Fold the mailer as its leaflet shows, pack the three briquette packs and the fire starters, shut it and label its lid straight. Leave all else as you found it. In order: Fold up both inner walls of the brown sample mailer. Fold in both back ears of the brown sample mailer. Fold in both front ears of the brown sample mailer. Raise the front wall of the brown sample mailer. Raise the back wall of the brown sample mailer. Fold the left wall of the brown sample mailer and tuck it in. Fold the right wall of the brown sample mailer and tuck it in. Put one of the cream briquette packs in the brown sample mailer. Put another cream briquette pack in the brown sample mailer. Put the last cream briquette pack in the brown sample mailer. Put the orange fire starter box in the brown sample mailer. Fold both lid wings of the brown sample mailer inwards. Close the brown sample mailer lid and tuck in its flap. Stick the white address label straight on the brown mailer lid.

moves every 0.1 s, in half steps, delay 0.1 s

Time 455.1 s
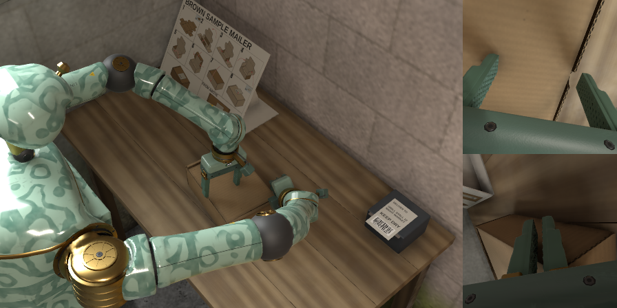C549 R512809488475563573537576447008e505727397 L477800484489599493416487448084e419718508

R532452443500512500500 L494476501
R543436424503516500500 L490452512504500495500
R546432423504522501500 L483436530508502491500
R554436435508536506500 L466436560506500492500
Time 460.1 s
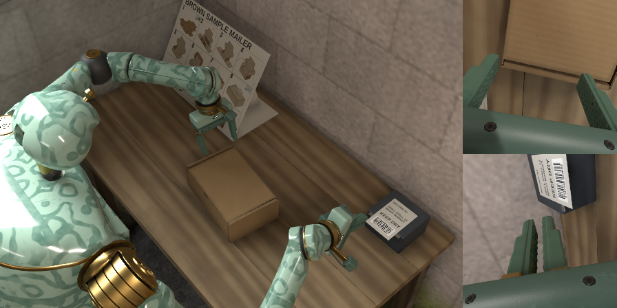C549 R564788449570542558468591473008e489791360 L478790514516598489416508446084e398736535

L511498493
hold
hold
R507516501509494492527
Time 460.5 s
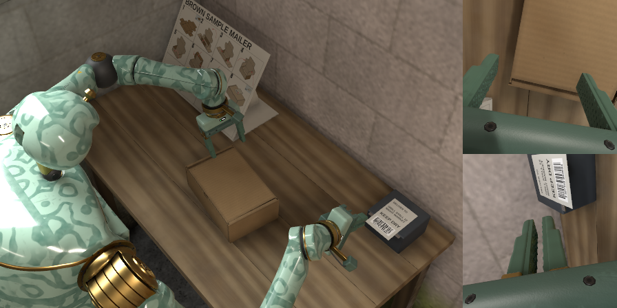C549 R564788450570541558468591473008e489791360 L482790512519597488416510446084e401737533

R513532500517486486500
R517542498521482481500
R518540497522482480500
R517542498522480480500
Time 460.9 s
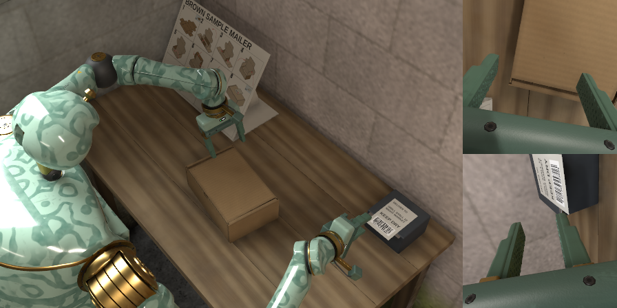C549 R566794450568530567477595480035e487791356 L482790512519597488416510446084e400737533

R517540498521480481500
R518536500520484483500
R520528504517488486500
R524518509512492489500
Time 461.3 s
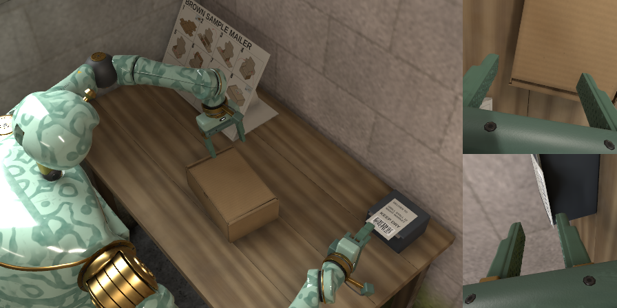C549 R570802450561510578492599493035e489788353 L482790512519597488417510446084e400737533

R527510517506498492500
R526506522505500494500
R522504521504500495500
R514500512
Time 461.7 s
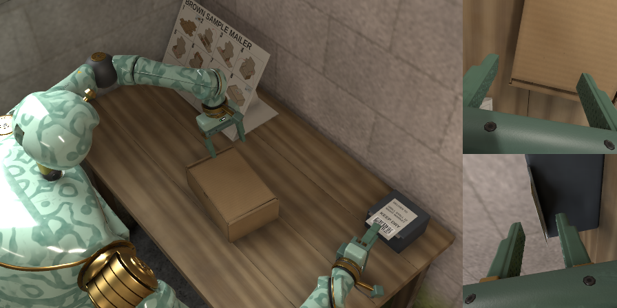C549 R576805453559501581499600500035e494785359 L482790512519597488416510446084e400737533

L498498499
hold
hold
R498500499500500500465 L500500500500500500460
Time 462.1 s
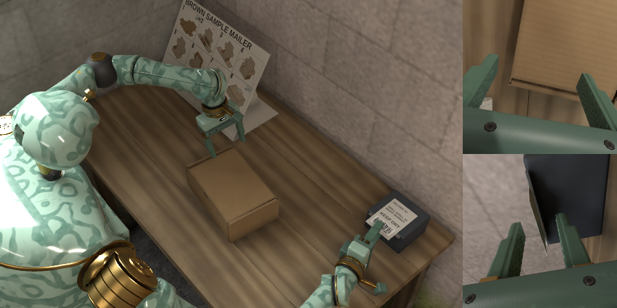C549 R577805455559499581500600501035e495784362 L482790512519597488416510446084e400737533

L500500500500500500460
L498498499500500500460
L498498499500500500460
L500498500500500500470
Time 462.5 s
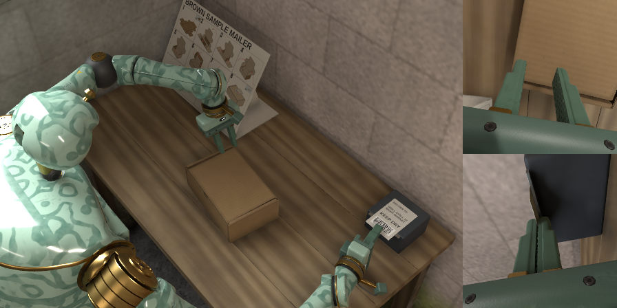C549 R577805455559499581500600501000e495784362 L482790512519597488416510446015e400737533

L500500500
hold
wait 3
Re508490496
R500500500e514482493
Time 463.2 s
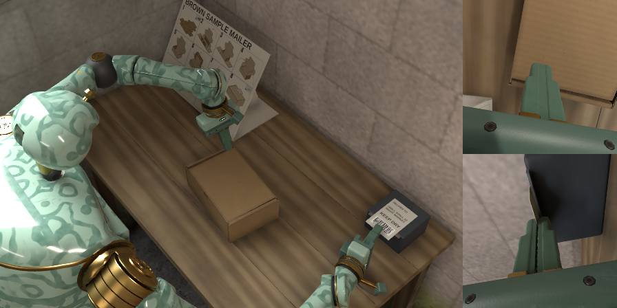C549 R577805455559499581500600501000e495784362 L482790512519597488416510446000e400737533

Re516478493
Re518478494
Re519476495
Re521472497
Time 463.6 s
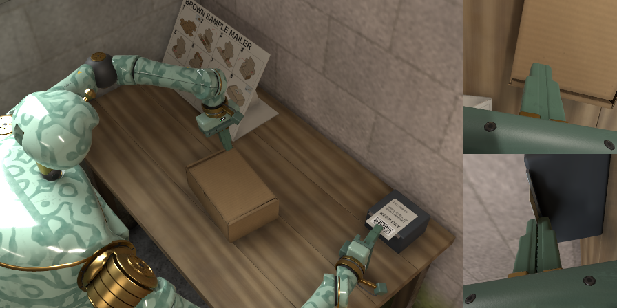C549 R577805455559499581500600501000e498781361 L482790512519597488416510446000e400737533

R499500502e521470499
R499498502e520470498
R497482497e513474487
R492462494
